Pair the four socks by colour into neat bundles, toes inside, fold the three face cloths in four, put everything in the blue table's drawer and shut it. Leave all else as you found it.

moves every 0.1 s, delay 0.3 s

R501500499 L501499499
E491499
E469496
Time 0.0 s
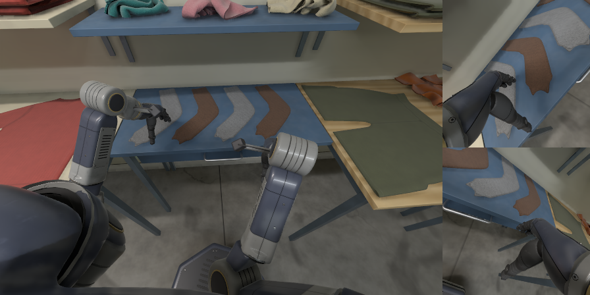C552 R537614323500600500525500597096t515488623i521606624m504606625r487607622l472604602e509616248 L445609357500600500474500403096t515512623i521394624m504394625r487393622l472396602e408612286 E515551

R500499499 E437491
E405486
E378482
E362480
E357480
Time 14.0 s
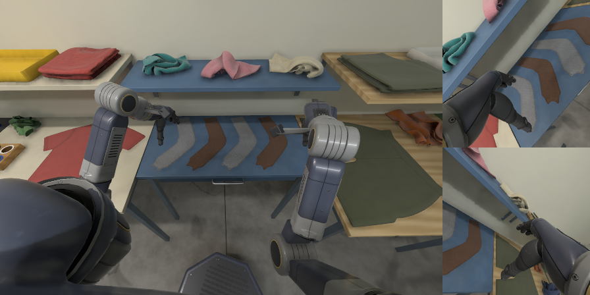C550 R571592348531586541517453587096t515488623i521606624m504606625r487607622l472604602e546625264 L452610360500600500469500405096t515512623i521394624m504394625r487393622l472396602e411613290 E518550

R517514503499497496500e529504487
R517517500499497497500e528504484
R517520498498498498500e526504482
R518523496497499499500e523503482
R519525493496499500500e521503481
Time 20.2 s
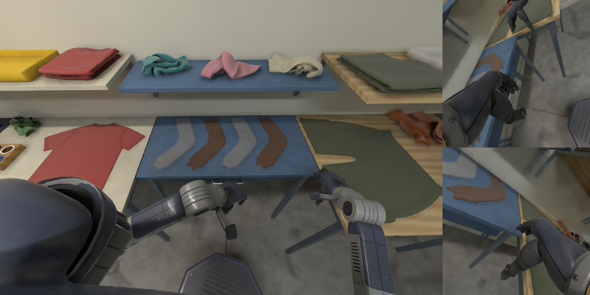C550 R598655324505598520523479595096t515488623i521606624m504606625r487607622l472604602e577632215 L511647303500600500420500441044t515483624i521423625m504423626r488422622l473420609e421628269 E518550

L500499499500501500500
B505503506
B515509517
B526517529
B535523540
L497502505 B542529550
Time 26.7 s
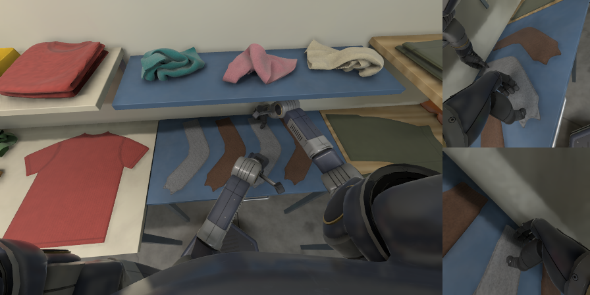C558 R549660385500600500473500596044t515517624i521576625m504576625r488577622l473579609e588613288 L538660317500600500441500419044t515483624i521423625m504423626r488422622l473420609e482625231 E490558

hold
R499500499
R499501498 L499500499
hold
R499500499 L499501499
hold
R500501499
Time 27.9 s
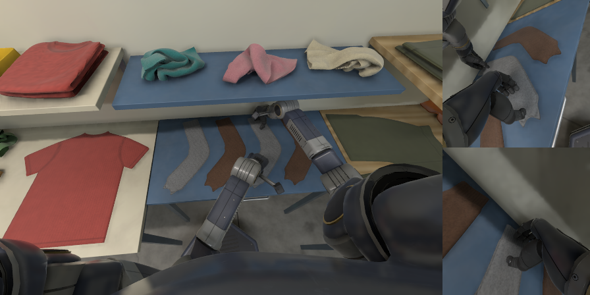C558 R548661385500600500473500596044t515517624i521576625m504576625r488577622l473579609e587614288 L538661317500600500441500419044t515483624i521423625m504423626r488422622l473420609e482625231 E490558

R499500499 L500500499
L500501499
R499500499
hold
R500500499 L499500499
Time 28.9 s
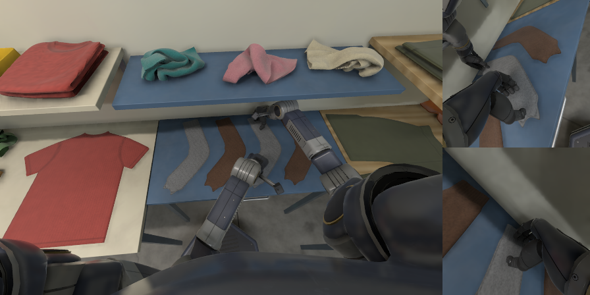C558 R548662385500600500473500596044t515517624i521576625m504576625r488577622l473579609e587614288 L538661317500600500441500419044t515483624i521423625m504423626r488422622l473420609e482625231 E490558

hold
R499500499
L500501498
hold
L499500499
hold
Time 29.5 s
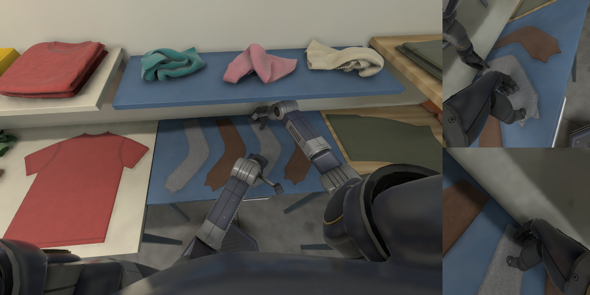C558 R548663385500600500473500596044t515517624i521576625m504576625r488577622l473579609e587614288 L538662317500600500441500419044t515483624i521423625m504423626r488422622l473420609e482625231 E490558

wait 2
R500500498 L499500499
R500502498 L499503499
R499502499 L499505499
R499502499 L499505499
R499503499 L500504499
R499504499 L499505499
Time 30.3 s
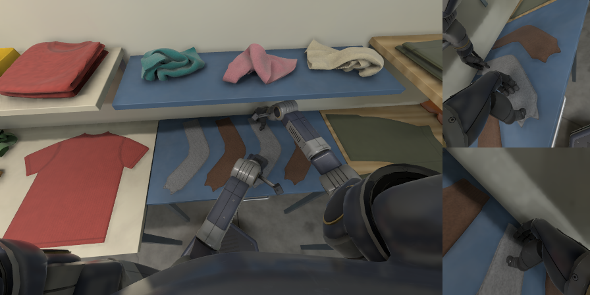C558 R548664385500600500473500596044t515517624i521576625m504576625r488577622l473579609e587614288 L538663317500600500441500419044t515483624i521423625m504423626r488422622l473420609e481625231 E490558

R500499499t501500500m500501501 L499499499m500499500
Li500499501
Rt501499500i500501500 Lt500501501
hold
hold
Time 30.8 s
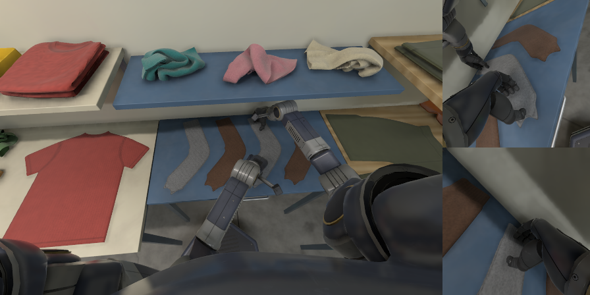C558 R549664385500600500472500596044t514517624i521576625m504577625r488577622l473579609e587614288 L538664317500600500441501419044t515483624i521423625m504423625r488422622l473420609e481625232 E490558

hold
R499500499
R499501499 L499501499i500500499
R499502499 L499502499
hold
L499502499t500500499
R499502499
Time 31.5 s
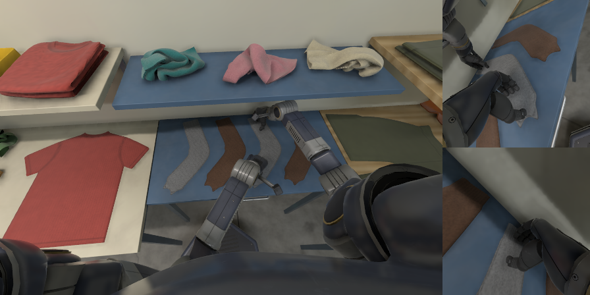C558 R549664385500600500473500596045t515517624i521577625m504577625r488577622l473579609e587614288 L538664317500600500441500419045t515483625i521423625m504423625r488422622l473420609e481625231 E490558

R499503499
Rm500501499 Li500500501m500500501
Ri500500501m500501500
R499502498 Lt500498500r500505500l500505500
Lt500493500i500503500m500502500r500506500l500506500
Rm500501500 Lt500492499i500504499
Lt500495500i500503500r500503500l500503500
Li500502500m500502500r500503500l500503500
Lt500501501
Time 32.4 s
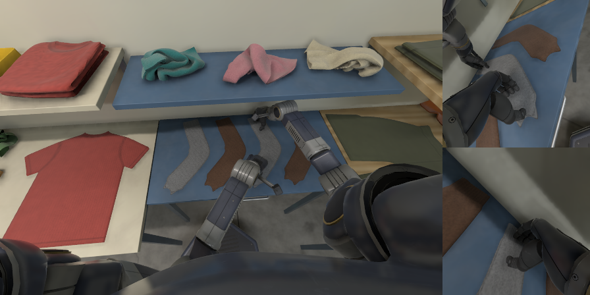C558 R549664385500600500473500596045t515517624i521576626m504577625r488577622l473579609e586614288 L538664317501600501441501419043t515482624i521424626m504424625r488426622l473424609e481625231 E490558

Rt500505500i500493499m500496500r500495500l500495500 L499502499t500495499i500504499m500504499r500502500l500502500
R499503497 L500502500t501482496i500511498m500507499r500502500l500502500
Rm500496500r500495500l500495500 L500502500t503469489i500518495m500510497
R500503496t500504500i500495500m500496500r500495500l500495500 L500502501t504468487i500519495m500511498r500503500l500503500
R500503496t501504500m500496500r500495500l500495500 L501501501t503477490i499515496m500509498r500504500l500504500
R501503496t501504500i500496500m500496500r500495500l500495500 L501500501t502486494i499512497m500507499r500505500l500505500
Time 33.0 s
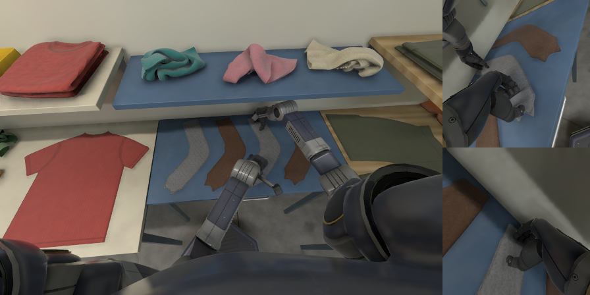C558 R548664385500600500473500596040t515518624i521572625m504575625r488574622l473576609e586615288 L538664317501600500441501419028t515472623i521429625m504428624r488431622l472429609e482625232 E490558

R501503496t501504500i500495500m500496500r500495500l500495500 L501501501t502487494i499515496m500506499r500506500l500506500
R501503496t501504500m500496500r500495500l500495500 L501502502t502485493i500516495m500506499r500506500l500506500
R500503496t500504500i500496500m500496500r500495500l500495500 L501502502t502484491i500517494m500506499r500505500l500505500
R500503496t500504500i500495500m500496500r500495500l500495500 L501502501t502483491i499518493m500506499r500504500l500504500
R500502496t500504500m500496500r500495500l500495500 L501501501t502485492i499516494m500505499r500503500l500503500
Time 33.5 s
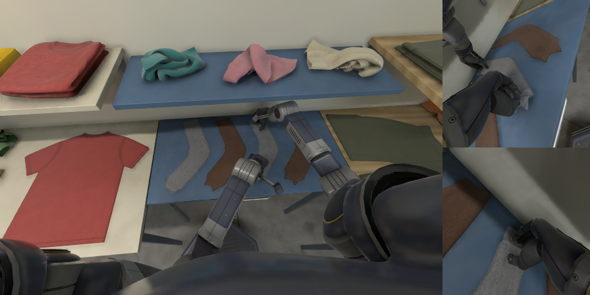C558 R549664384500600500472500596029t515523624i521566625m504569625r488566622l472569609e587615287 L539664318501600500441501419000t517451617i520439624m504441622r488437622l472435609e483625232 E490558

R501502496t501504500i500495500m500496500r500495500l500495500 L501502501t503484491i499517494m501505499r500503500l500503500
R501503496t501504500i500495500m500496500r500494500l500495500 L500502502t503483490r500503500l500503500
R500502496t501504500i500495500m500496500r500494500l500495500 L501502501t503482490i499517493m500505499r500503500l501503500
R500502496t500504500i500494500m500496500r500494500l500495500 L501502501t503481490i498518493m500504499r500503500
R501503496t500504501i500494500m500496501r500494500l500495500 L501502501t504481490l500502500
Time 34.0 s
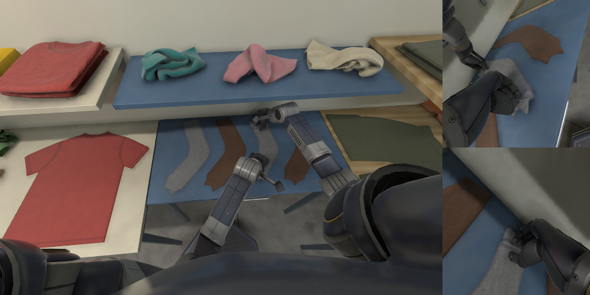C558 R549664382500600500472500596017t514529624i521560625m504563625r488559622l472561609e587616285 L540664319501600500441501419000t516448618i521443624m504447622r488444622l472442609e484624233 E490558

Rt500504500i500494499m500496500r500494500l500495500 L500502501t504481489i499518492m501505498r500502500l500502500
R500503497t500505500i500493499m500495500l501495500 L499503501i503520491
R499500500500500500500t500506500i500493499m500495500l501496500 L500500499500500500500t500510506i503504500m500500502r500505500l500505500
Rt500506500m500495500 Lt499511507i496501502r500505500l500505500
R500500499t500502499m500494499 Lt499512507i496499502m499501502
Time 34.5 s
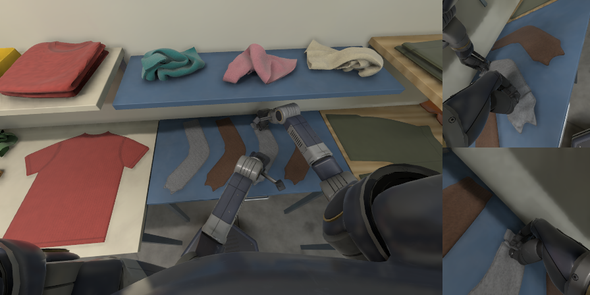C558 R550664381500600501473499596006t515534625i521553626m504557626r487550622l472553609e587617284 L541664321501600500441501419000t515447618i518442625m504448623r488447622l472445609e485623234 E490558

Ri500498499m500494499 Lt500508505i498504500m500503501
Rt500508498i500498499m500499499 Lt501507504i499507499m500504501
Rt501516496i499495498m500498498 Lt501506504m501505500
Rt503531489i498488495m501495496 Lt502498499i498509497m501504498
Rt505542479i498481491m501490495 Lt504481491i496519492m501510495
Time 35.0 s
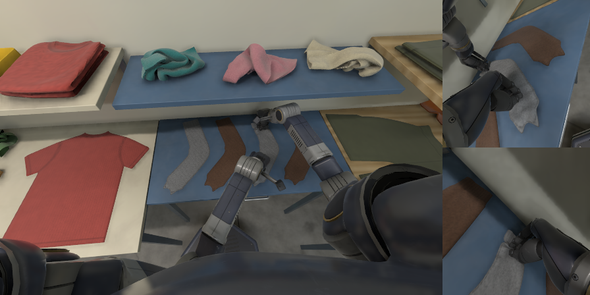C558 R549663381500600501473499596001t515534626i521549625m504551626r488547622l473549609e587617284 L541664320501600500441501419000t514447621i523446626m504449625r488453622l472451609e485623234 E490558

Rt506543477i499479489m501490494 Lt506467480i495526487m502513492
Lm502513493
Lt507470482
hold
hold
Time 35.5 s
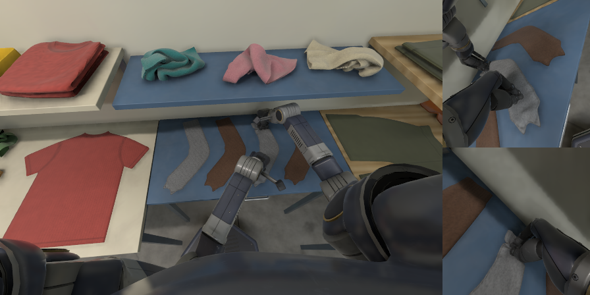C558 R550663381500600501473499596000t514537625i520549625m505551625r488547622l473549609e587617284 L541664320501600500441501419000t513445622i523450626m502452625r488453622l472451609e485623234 E490558

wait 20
L499500499i496521490
L499499499t505482490i497515493m501504497r499494501l498495501
L499498499t502512502i499494500m499484501r498478502l496482503
L499497499t501537505i499471501m499463503r498469501l500470502
L499496499t500548504i499468500m500466502r500471500l501470499
L499495499t501547506i500472501m500476501r502484499l502480498
L499496499501500500500t501524499i499485498m502489497r502489498l502489497
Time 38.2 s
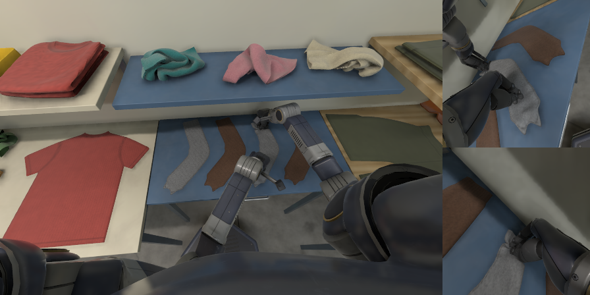C558 R550663381500600501473499596000t514538625i521550625m505551625r488547622l473549609e587617284 L541664320500600500441500419000t514443620i523449626m503450625r487446623l470445611e485623233 E490558

L499497498i499493499m501494498l502494498
L499498498501501499500r500495499
L498499498t500502500l500496499
L498500497
L497500497
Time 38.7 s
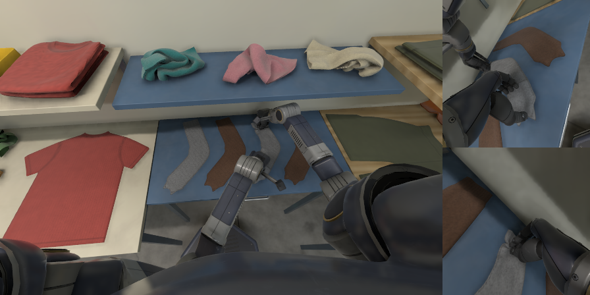C558 R550663381500600501473499596000t514538625i521550625m505551625r488547622l473549609e587617284 L540662320500600501441501419062t515491624i522415625m504415625r488415622l473414610e485623233 E490558

L496500497501499500500
L496500496501500499500
L497500495501500499500
Rm500489495 L497500496
L497500497
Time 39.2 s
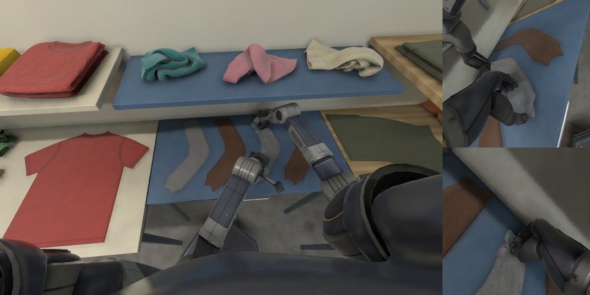C558 R550663381500600501473499596000t514538625i521550625m505551625r488547622l473549609e587617284 L539662319501600502441503419065t515493624i521413625m504413625r487413622l473410609e483624232 E490558

hold
Rm500489494
hold
Rt507538479
Ri497477488
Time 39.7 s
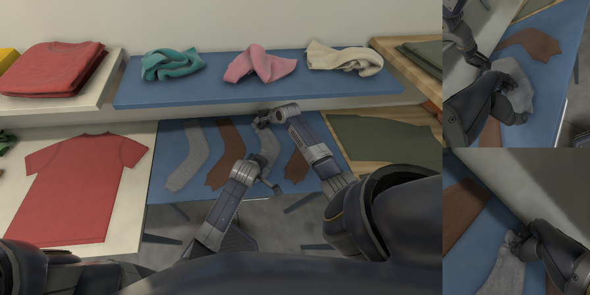C558 R550663381500600501473499596000t513540624i521550625m505551625r488547622l473549609e587617284 L538662317502600503441504419065t515493624i521413625m504413625r487413622l473410609e481625231 E490558

hold
hold
Rt507537479
hold
L500499499
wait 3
L499501499
L499502499501500499500
L499502499
L499502499
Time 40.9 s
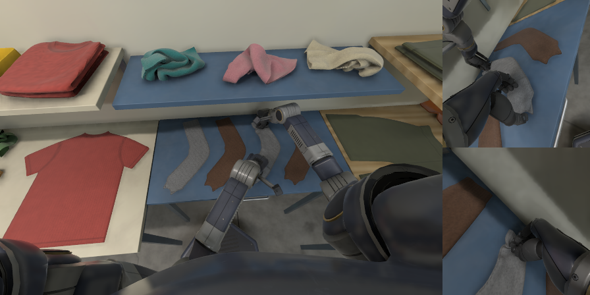C558 R549663381500600501472499596000t513542624i522549625m502551625r488547622l473549609e587617284 L539662317502600503441504419065t515493624i521413625m504413625r487413622l473410609e481625231 E490558

L499503499
L499503499
hold
hold
hold
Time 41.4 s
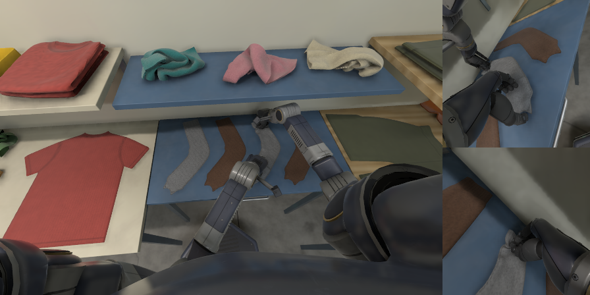C558 R549663381500600501472499596000t513542624i522549625m502551625r488547622l473549609e587617284 L538663317503600504441505419065t515493624i521413625m504413625r487413622l473410609e480626230 E490558

hold
L499501499
L500502499
L499503499
hold
L499504500
hold
L499503499501501500500
hold
L499504499t500499500
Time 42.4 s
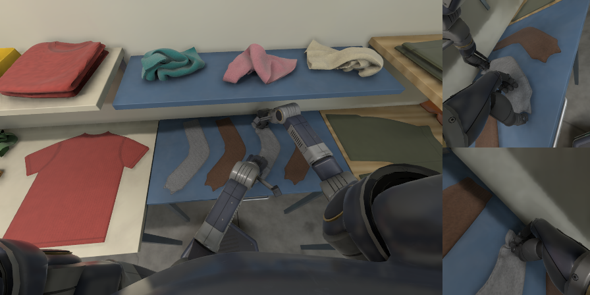C558 R550663381500600501473499596000t513542624i522549625m502551625r488547622l473549609e587617284 L539664318503600503441504419066t515494624i521413625m504413625r487413622l473410609e480626230 E490558

hold
Lt500498500
Lt500498501
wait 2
Lt500495500i500505500m500505500r500505500l500504500
Lt500496500
L499504500i500505500m500505500r500505500l500504500
L499504500t500495500i500505500m500505500r500505500l500504500
Lt500495500i500505500m500505500r500505500l500505500
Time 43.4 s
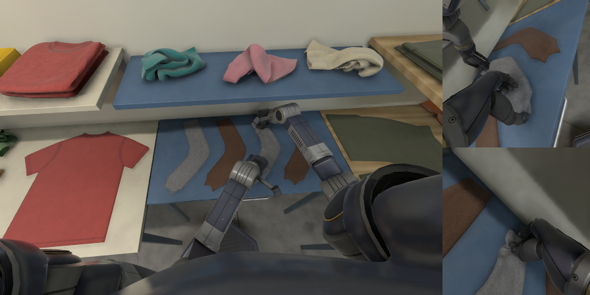C558 R550663381500600501473499596000t513542624i522549625m502551625r488547622l473549609e587617284 L539664317503600503441504420063t515494625i521416625m504415625r487415622l473413610e480626231 E490558

Li500505500m500505500r500505500
Li500505500m500505500r500505500l500504500
Lt500494500i500505500m500505500r500505500l500504500
Li500505500m500505500r500505500l500504500
Lt500499500i500505500m500505500r500505500l500504500
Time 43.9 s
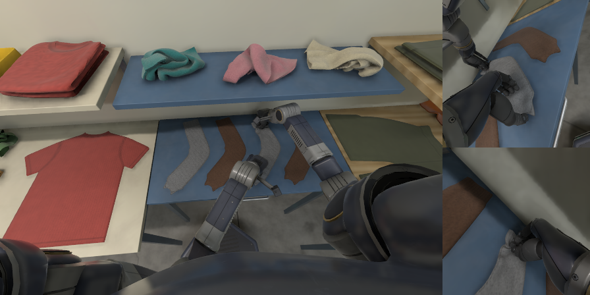C558 R550663381500600501473499596000t513542624i522549625m502551625r488547622l473549609e587617284 L539664318503600503441504420056t515494624i521423625m504423625r487422622l473420609e481626231 E490558

Li500505500m500505500r500505500l500504500
Li500505500m500505500r500505500l500504500
Li500505500m500505500r500505500l500504500
Li500505500m500505500r500505500l500505500
Li500505500m500505500r500505500l500505500
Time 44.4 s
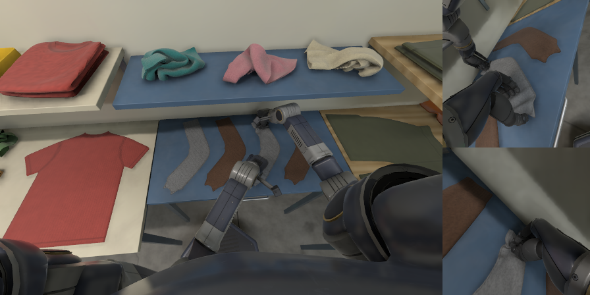C558 R550663381500600501473499596000t513542624i522549625m502551625r488547622l473549609e587617284 L539664318503600504441504420049t515495624i521431625m504430625r487430622l473426609e481626231 E490558

Li500505500m500505500r500505500l500505500
Li500505500m500505500r500505500l500505500
Li500506500m500505500r500505500l500505500
Li500506500m500505500r500505500l500505500
Li500506500m500505500r500505500l500506500
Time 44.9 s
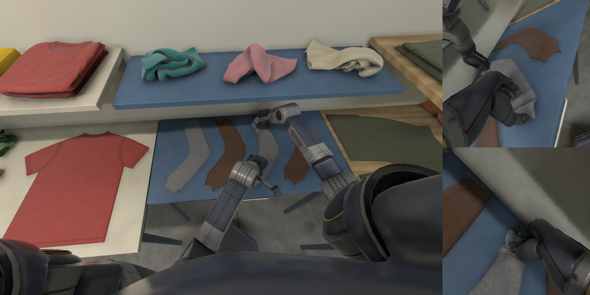C558 R550663381500600501473499596000t513542624i522549625m502551625r488547622l473549609e587617284 L539664318503600504441505420042t515495624i521437626m504438625r487438622l472433609e480626231 E490558

Li500507499m500505500r500505500l500506500
Li500507499m500505500r500505500l500506500
L499505499i500507499m500505500r500505500l500506500
Lm500505500r500506500l500506500
L498504498i500505499m500505500r500505500l501506500
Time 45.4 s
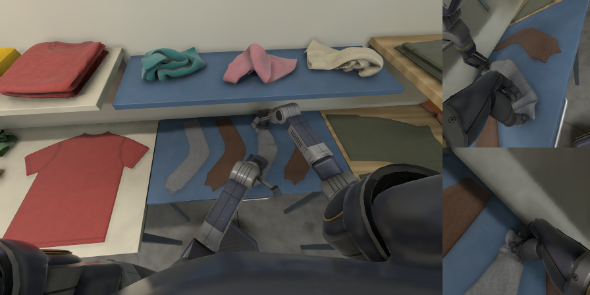C558 R550663381500600501473499596000t513542624i522549625m502551625r488547622l473549609e587617284 L539664318503600504441505420035t515495624i521445626m504445625r487446622l472442609e480626231 E490558

L498504498t500490500i500502500m500501500
Lt501475498i499508497m500503498
Lt502459493i498516493m501507496
Lt504451485i497520489m501512494
Lt504463486m501511496
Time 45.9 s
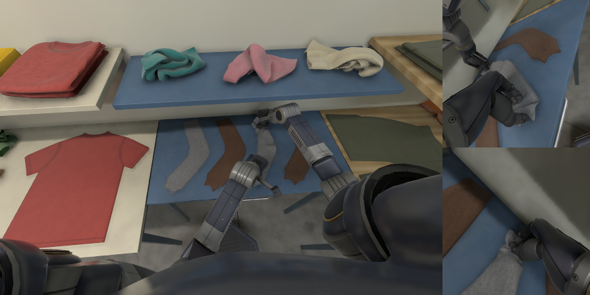C558 R550663381500600501473499596000t513542624i522549625m502551625r488547622l473549609e587617284 L539664318503600504441505420027t515493624i521452625m504451625r487453622l473450610e480626231 E490558

L500503500t504465486
L500503500t504465486m500505498
L500504501t504465485
Lt504464485
L500504501
